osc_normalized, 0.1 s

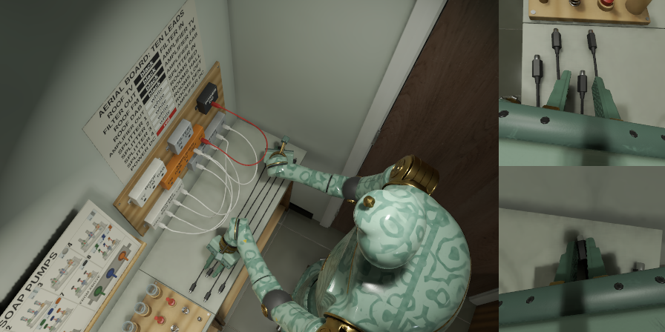R 497 -383 16, 27 -65 -71, -92 -38 1, 14. L 483 167 35, 19 68 -71, 97 -26 1, 32. Base. Camera 191 357 1593, 22 -36 -91, -87 -49 -2

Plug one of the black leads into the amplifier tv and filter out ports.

[0.000, 0.000, 0.000, 0.000, 0.000, 0.000, 1.00, -0.005, 0.004, 0.049, 0.000, 0.000, 0.000, 0.42, 0.000, 0.000, 0.000]
